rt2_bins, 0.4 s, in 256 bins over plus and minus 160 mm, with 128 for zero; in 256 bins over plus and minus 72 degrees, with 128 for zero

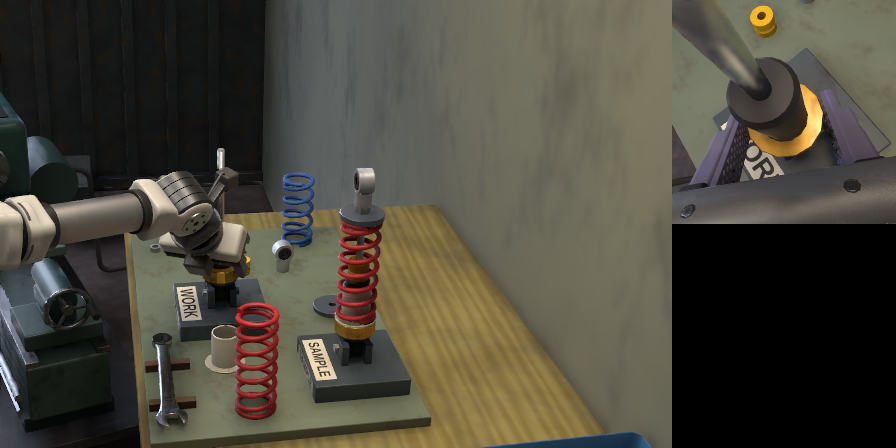R 676 22 102, 21 65 -73, 95 -31 0, 55. Base. Camera 709 -1298 798, 9 90 -43, 100 -8 5

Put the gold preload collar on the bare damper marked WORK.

0 128 128 128 128 128 128 82 128 128 128
